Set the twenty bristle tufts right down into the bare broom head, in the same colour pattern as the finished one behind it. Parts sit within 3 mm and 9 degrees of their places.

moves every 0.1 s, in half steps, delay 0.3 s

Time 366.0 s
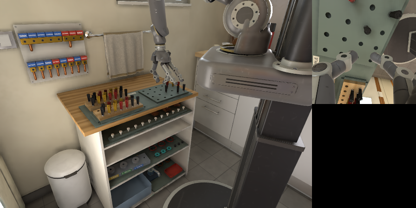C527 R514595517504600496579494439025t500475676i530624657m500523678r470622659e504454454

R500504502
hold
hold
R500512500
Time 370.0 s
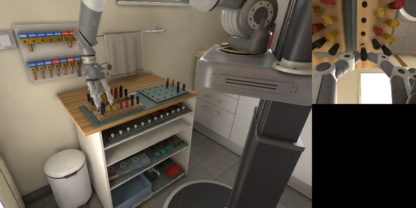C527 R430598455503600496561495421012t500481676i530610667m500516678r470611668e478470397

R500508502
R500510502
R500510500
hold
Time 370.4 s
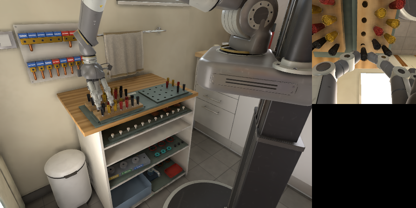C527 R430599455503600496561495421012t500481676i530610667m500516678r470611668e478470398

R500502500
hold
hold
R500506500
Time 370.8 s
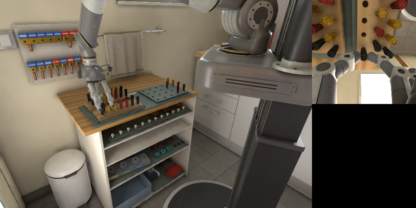C527 R430600455503600496561495421012t500481676i530610667m500516678r470611668e478471398

R500512502t500503499m500496499
R500510502t500501500m500499500
R500504500t500499500m500501500
Rt500498500m500502500
R502498500t500496500m500503500
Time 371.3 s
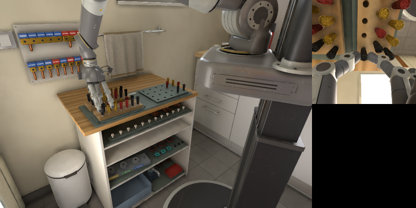C527 R430602456503600496561495421013t500481676i530610667m500517678r470611668e477472398

R502484502t500496500m500503500
R504468504i500504497r500504497
R522464514t500497500i500509494m500503500r500509494
R543470525i500509494r500511492
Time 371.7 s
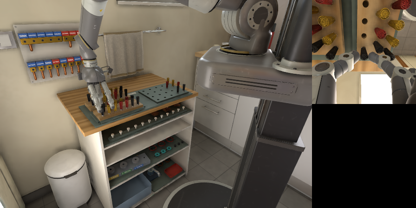C527 R430601456503600496561495421019t500478676i530610667m500520679r470611668e478471398

R565482541500498498500i500508494r500508493
R583492551500494500500i500506495r500505496
R589498554500492500500r500503497
R589500554500492498500r500505496
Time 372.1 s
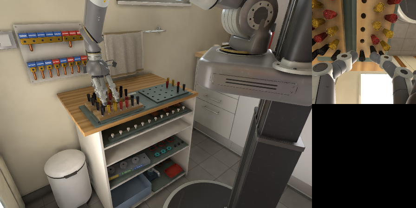C527 R439594461503600496561495421025t500475676i530620661m500523679r470622660e481464400

R589500554500492498500
R589500554500494500500i500501499e520472554
R591500554500494500500r500501499e523474558
R589498554500492498500
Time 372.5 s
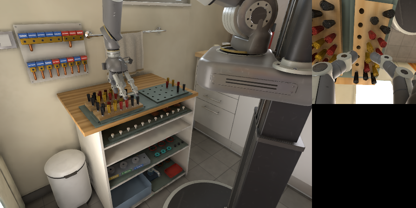C527 R461594474503600496567495426025t500475676i530624658m500523679r470624658e485457410

R589500554500492498500
R589500554500494500500
R591500554500494500500
R589498554500492500500
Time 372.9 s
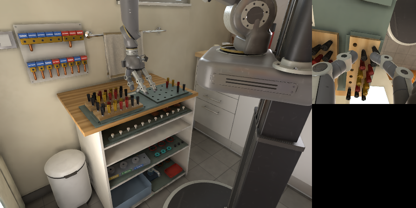C527 R481594486504600496571495430025t500475676i530624657m500523679r470625657e490452423

R589500554500492498500
R589500554502494498500
R589500554502494500500
R589500554500494500500
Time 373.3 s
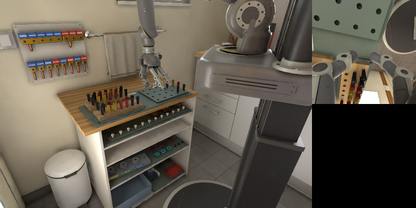C527 R502594498504600496575495434025t500475676i530624657m500523679r470625657e497450436

R589500554500492500500
R587500552500492500500
R585502550
R576508545e538510552
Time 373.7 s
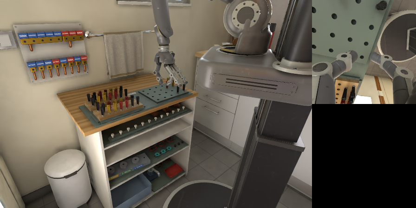C527 R522594510504600496579495438025t500475676i530624657m500523679r470625657e505449449

R552518532e527514541
R528524517e511516527
R509516507e501510512
R502504502e500502502
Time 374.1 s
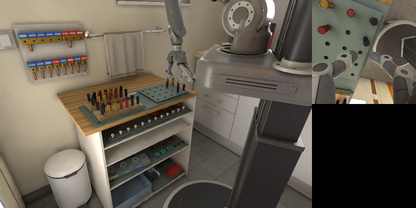C527 R536597518504600496579495439025t500475676i530624657m500523679r470625657e513451461

Re498498498
hold
R500502500
R500512500
